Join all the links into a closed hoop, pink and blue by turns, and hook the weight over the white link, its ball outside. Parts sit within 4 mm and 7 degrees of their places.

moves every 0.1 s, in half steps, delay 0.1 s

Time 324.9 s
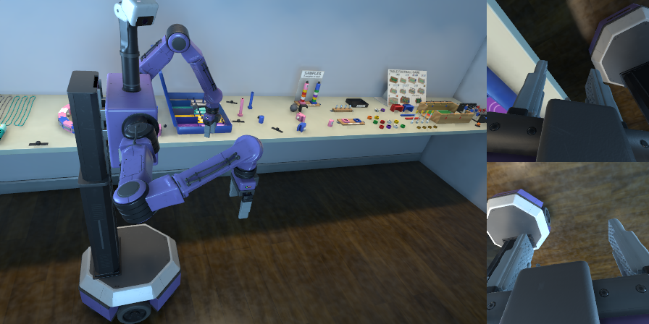C534 R530674446500600500531500405094e464647409 L493713621500600500463500407049e457589596

B576500501
B577500501
B577500502
B576500502
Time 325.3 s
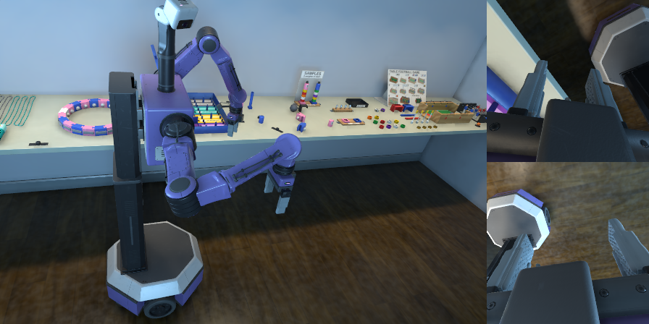C534 R561674456500600500532500405094e495647420 L524713631500600500464500407049e487589606

B575500501
B574500501
B573500501
B571500501
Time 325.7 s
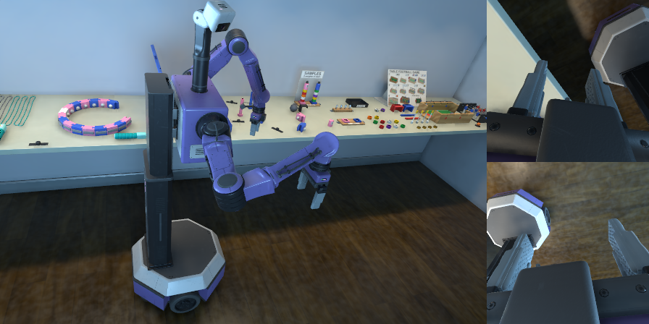C534 R591674467500600500532500405094e525647430 L553713642500600500464500407049e517589617

B569500501
B565500501
B562500501
B558500501
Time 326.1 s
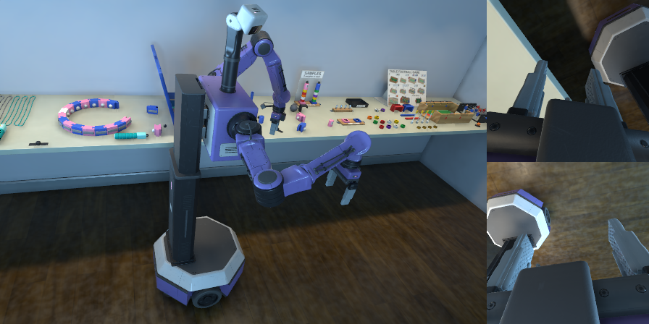C534 R619675476500600500532500405094e552647439 L580713651500600500464500407049e543589626

B555500501
B550500501
B546500501
B541500501
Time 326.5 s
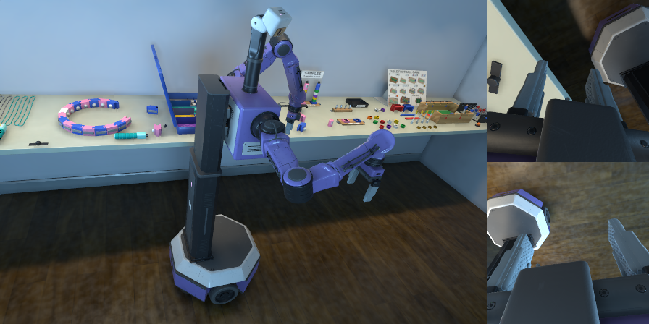C534 R641675484500600500532500405094e573647446 L602713659500600500465500406049e564589633

B536500501
B530500501
B524500500
B519500500
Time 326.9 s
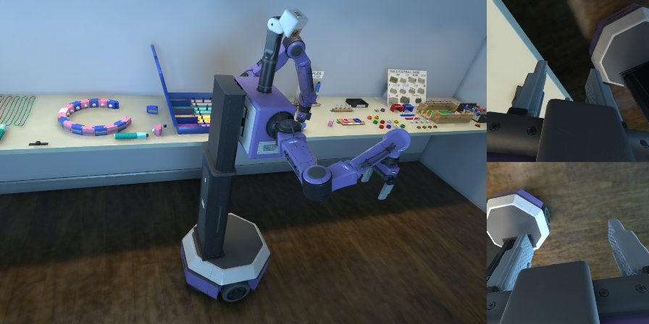C534 R655675489500600500533500406094e586647451 L615713664500600500465500406049e576589637

B513500500
B507500500
hold
hold
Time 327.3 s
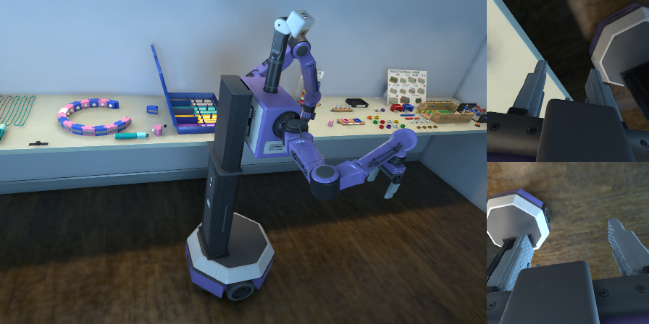C534 R659675490500600500533500406094e589647452 L620713665500600500465500406049e580589638

hold
hold
hold
hold
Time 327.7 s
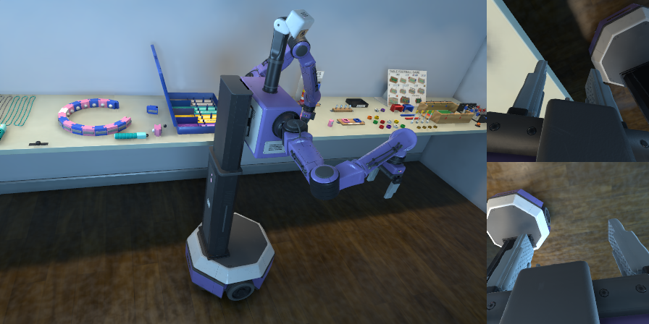C534 R659674490500600500533500406094e589647452 L619713665500600500465500406049e579589638

hold
L503500529500506500500
L509500560500512500500
L516500601500520500500
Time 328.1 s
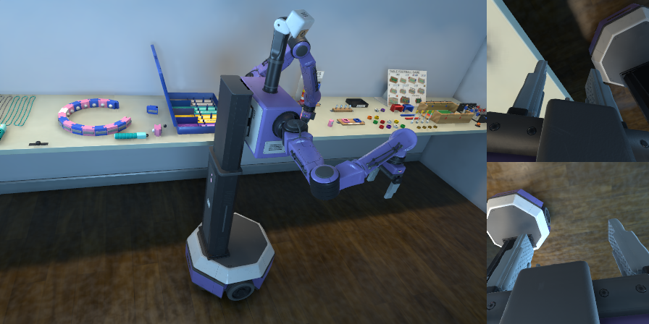C534 R659674490500600500533500406094e589647452 L620713667500600500463500407049e580590641

L521500627500526500500
L522502648500532500500
L521502656500534500500e510538600
L521500660502534500500
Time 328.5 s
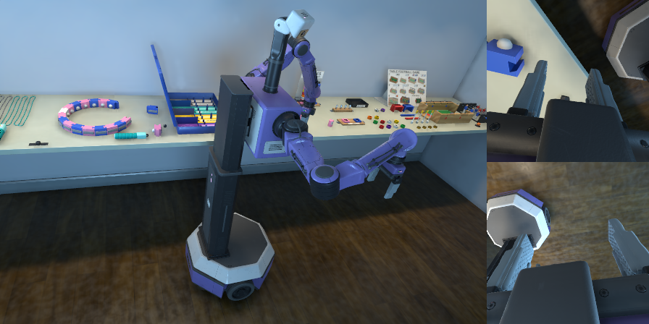C534 R659674490500600500533500406094e589647452 L623713687500600499450499414049e582594657

L523500660502534500500
L523500660502534498500
L523500660502532498500
L523500658502532498500
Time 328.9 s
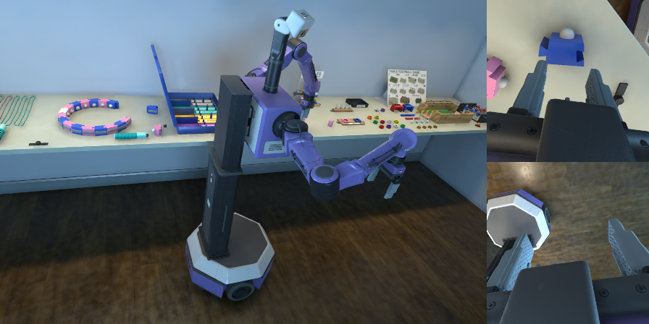C534 R659674490500600500533500405094e589647452 L627713713500600499434499425049e582603673

L522500650502532500500
L519500629502528500500
L514500602502522498500
L508498563
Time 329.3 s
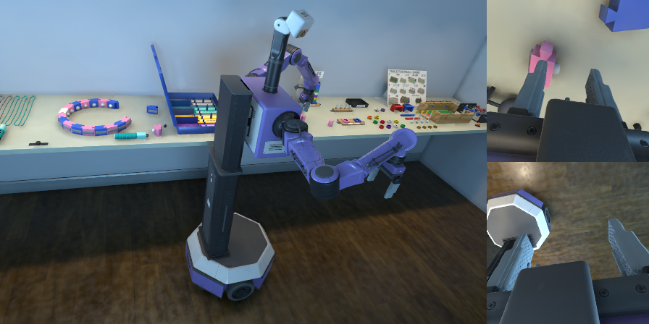C534 R659674490500600500533500406094e589647452 L630714737499600499422499438049e581617686

L506498531
hold
hold
L502500500500500500500
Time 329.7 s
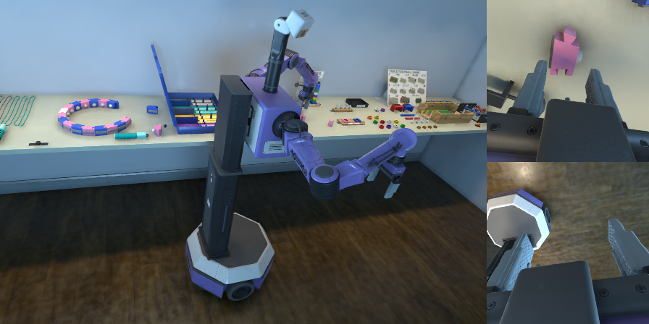C534 R659674490500600500533500405094e589647452 L631713743500600500420500441049e580620688

L500500500
hold
hold
L502526504
L503552508
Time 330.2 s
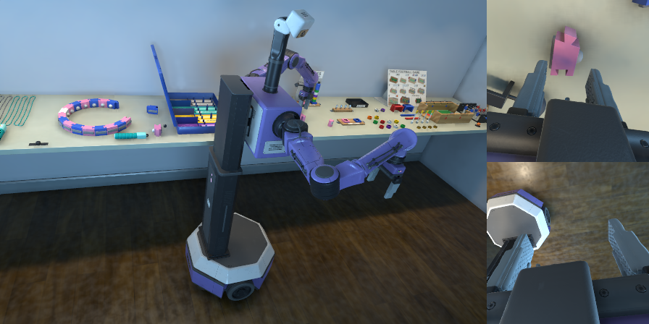C534 R659674490500600500533500406094e589647452 L631714743500600500420500441049e580620688

L503570508
L501570506
L500548502
hold
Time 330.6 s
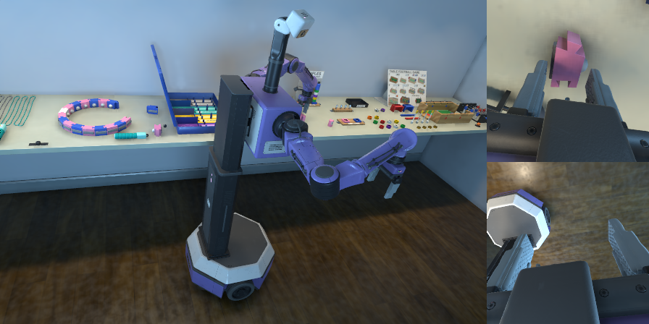C534 R659674490500600500533500406094e589647452 L631724744500600500420500441049e582628690

hold
hold
hold
hold
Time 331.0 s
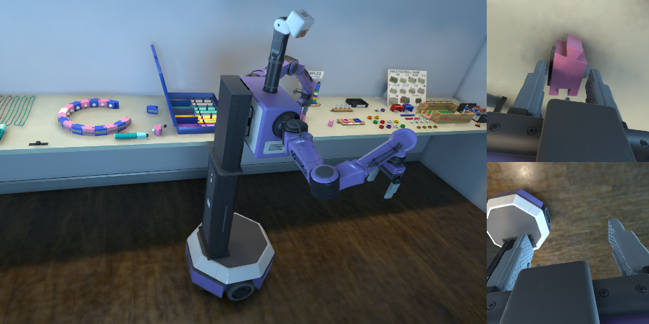C534 R659674490500600500533500406094e589647452 L631726744500600500420500441049e582629690

L500500500500500500460
L500500500500500500460
L500500500500500500460
hold
L500484500
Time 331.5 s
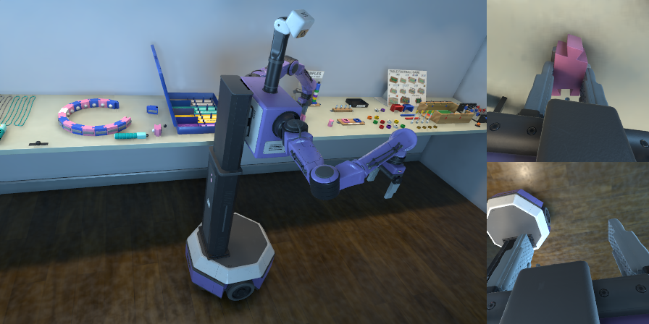C534 R659674490500600500533500406094e589647452 L631726744500600500420500441034e582629690

L500456500
L498428486500494500500e496440479
L493410461500486502500
L489416424500472502500
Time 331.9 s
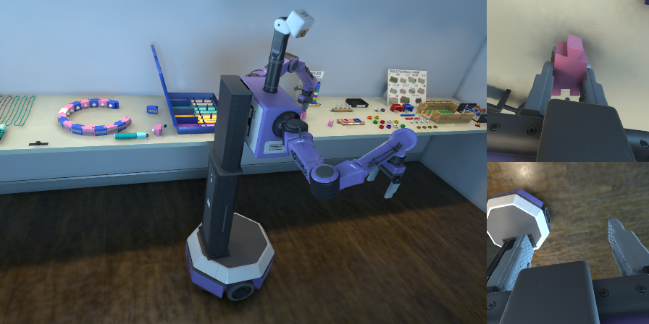C534 R659674490500600500533500405094e589647452 L631717742501600500421500438034e582621688

L484442385500458502500
L477470358500446500500
L473486344500440502500
L471490339498440502500
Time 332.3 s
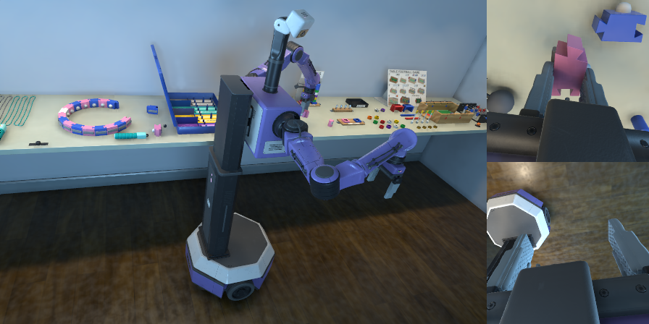C534 R659674490500600500533500405094e589647452 L628709722501600501440501420034e581603674

L471492337498440502500e502434383
L471494337498438500500e499444379
L471494337500438500500
L471494339498438502500
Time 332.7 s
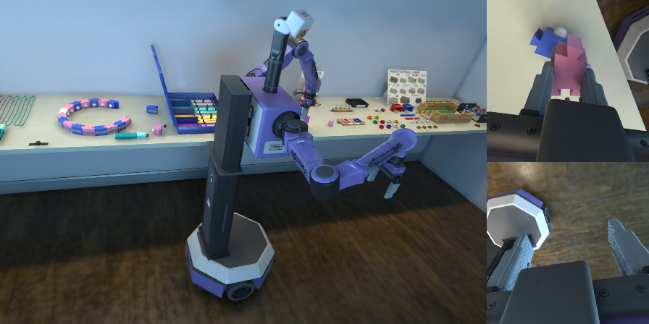C534 R659674490500600500533500406094e589647452 L624708695501600501471501404034e581593654

L473494342498440502500
L475496356498446502500e472470414
L479498379498454502500e468472446
L484498413498468502500e473478475
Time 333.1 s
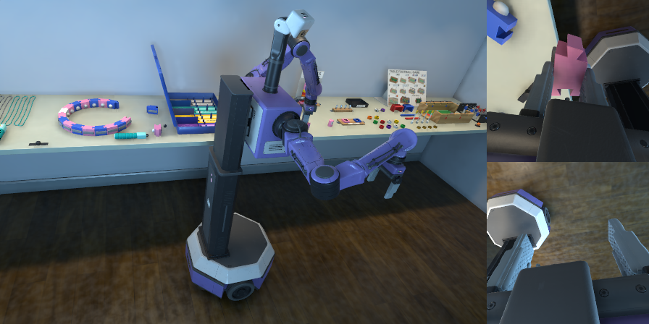C534 R659675490500600500533500406094e589647452 L620707671500600501502501400034e577588638

L492500451498482500500e483488490
L496500479e492494499
hold
hold
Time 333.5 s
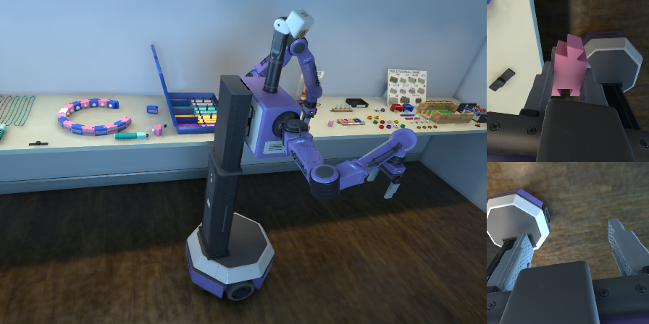C534 R659674490500600500533500406094e589647452 L619707665500600500510500400034e575586637

hold
hold
B497500500
B492500500
B486500500
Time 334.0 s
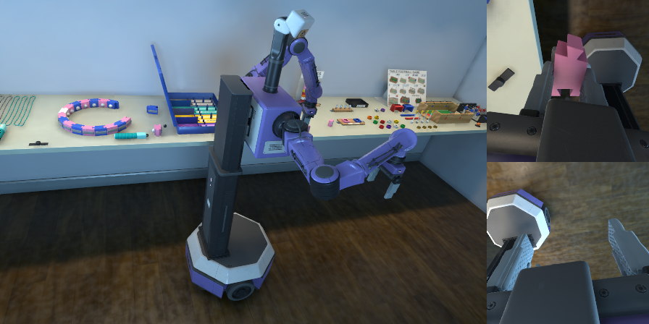C534 R658675490500600500533500406094e588647451 L619707665500600500510500400034e574586637

B480500500
B474500500
B469500500
B464500500
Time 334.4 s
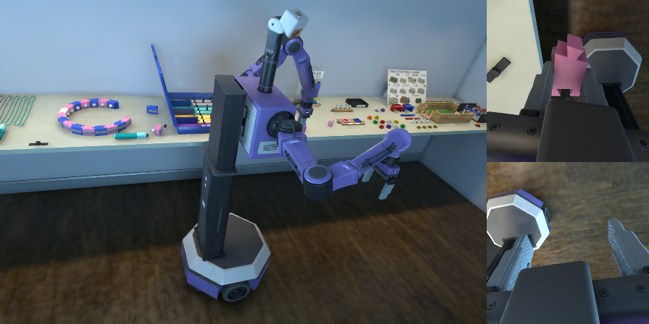C534 R650675487500600500533500406094e578647448 L610707662500600500510500400034e564586633

B459500500
B453500500
B449500500
B445500500
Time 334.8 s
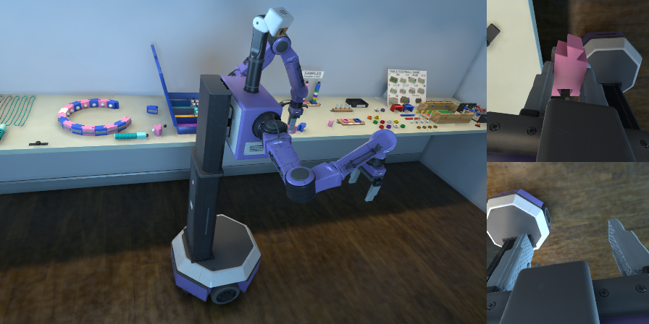C534 R633675481500600500533500406094e560647442 L593707656500600500510500400034e546586627

B441500500
B437500500
B434500500
B431500500
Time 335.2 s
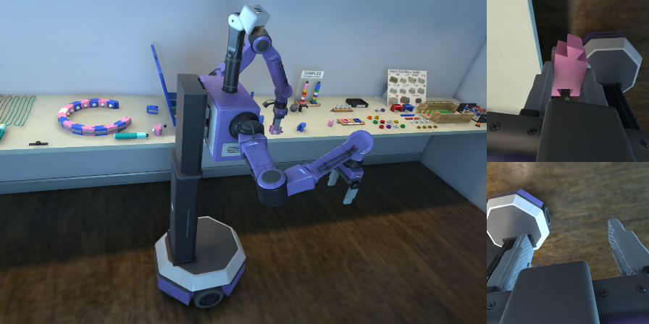C534 R609675473500600500533500406094e535647433 L569707648500600500510500400034e522586618

B428500500
B427500501
B426500501
B424500500
